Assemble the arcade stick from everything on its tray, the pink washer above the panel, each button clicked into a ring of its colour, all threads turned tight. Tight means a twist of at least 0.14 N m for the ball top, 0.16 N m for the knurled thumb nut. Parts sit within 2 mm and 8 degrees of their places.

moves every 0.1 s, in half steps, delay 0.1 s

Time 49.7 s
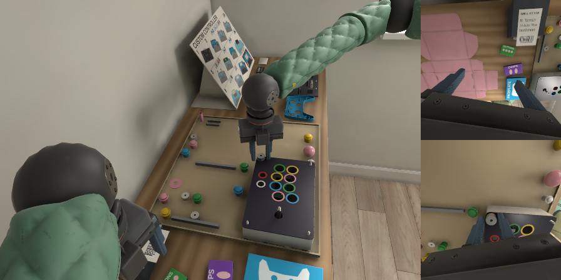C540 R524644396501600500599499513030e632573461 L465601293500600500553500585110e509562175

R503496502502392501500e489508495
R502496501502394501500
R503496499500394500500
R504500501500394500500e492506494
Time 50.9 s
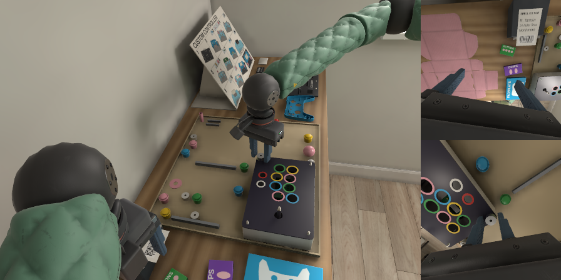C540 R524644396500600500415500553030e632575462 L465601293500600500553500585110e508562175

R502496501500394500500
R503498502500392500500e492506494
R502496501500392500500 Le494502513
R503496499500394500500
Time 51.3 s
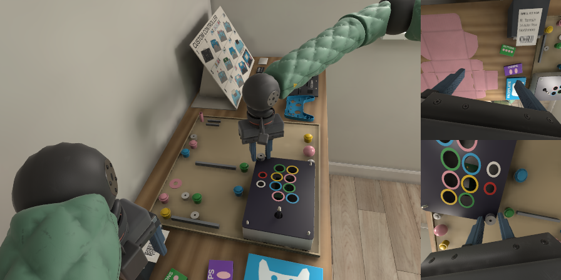C540 R524644397500600500403500474030e632574462 L465601293500600500553500585110e508563175

R503494499499392502500
R504502501500392500500
R502498501500394500500
R503498499500394500500
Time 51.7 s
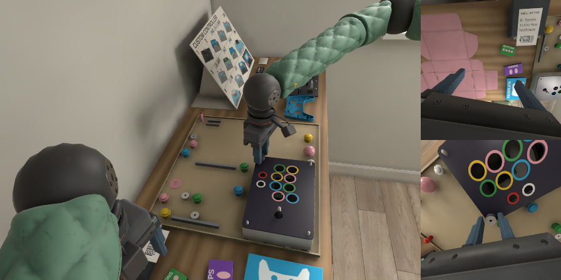C540 R524644397500600500452500412030e632575462 L465601293500600500553500585110e509562175

R503496499500396500500e487506494
R502496501500422500500
R502496501500466500500
hold
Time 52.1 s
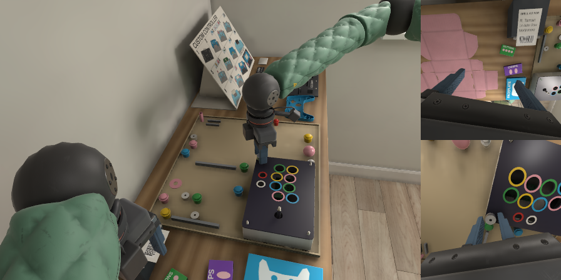C540 R524644396500600500523500403030e632575462 L465601293500600500553500585110e509561175

hold
R503498499500504500469
R503498499500522500500
R504498501500544500500
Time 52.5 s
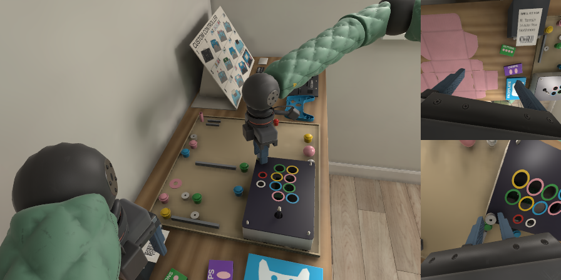C540 R524644396500600500525500403030e632575462 L465601293500600500553500585110e509561175

R504498501500574500500
R504496501500596500500e492500494
R503498499500606500500 Le492506516
R503498499500608500500e489504495
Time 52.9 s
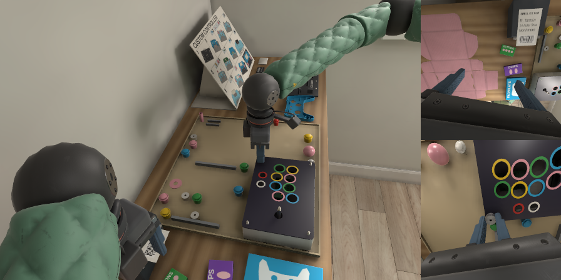C540 R524644397500600500475500403021e632575462 L465601293500600500553500585110e509562175

R503498499500608500500
R504498501500608500500
R504498498500608500500
R504498498500604500500e487504494
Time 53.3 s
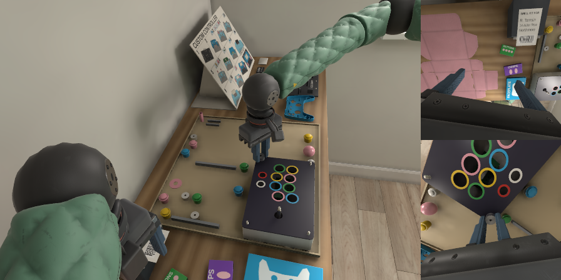C540 R524644397500600500411500454021e632575462 L465601293500600500553500585110e509562175

R504498498500606500500
R503498499499606502500
R503498499499606502500e492504494
R503498499500608500500 Le493504514
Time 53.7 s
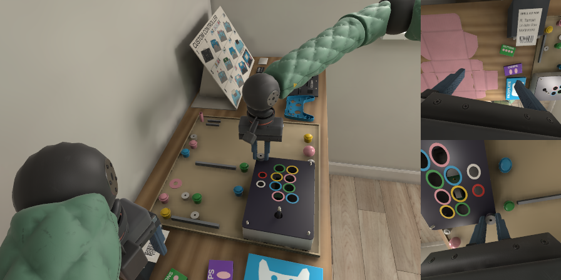C540 R524644397500600500405500531021e632575462 L465601293500600500553500585110e509562175

R501496498500608500500
R501496498500606500500
R503498499499608502500
R503498499500606500500
